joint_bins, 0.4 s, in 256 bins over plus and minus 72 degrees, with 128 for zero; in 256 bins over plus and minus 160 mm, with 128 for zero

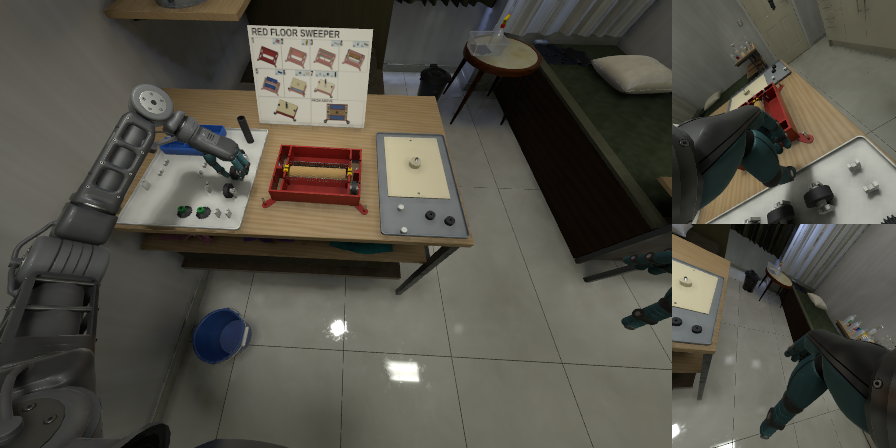R joints 107 92 -89 128 -108 83 -128, 450 -409 1077, -1 0 -100, 96 -29 -1, 96, tips 15 -12 123, 21 106 124, 4 106 125, -13 107 122. L joints 42 58 -23 77 96 -93 -67, 540 439 946, 0 0 -100, -28 96 0, 27, tips 15 -26 124, 24 -68 125, 7 -68 125, -10 -40 66. Torso joints 298. Base. Head 19 61. Camera 222 21 1444, 45 15 -88, 32 -95 0

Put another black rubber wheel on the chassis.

128 128 128 128 128 128 128 255 128 128 128 128 128 128 128 128 128 128 128 128 121 132 131 123 130 129 118 72 128 128 128 128 128 128 128 128 128 128 128 128 128 128 128 128 128 128
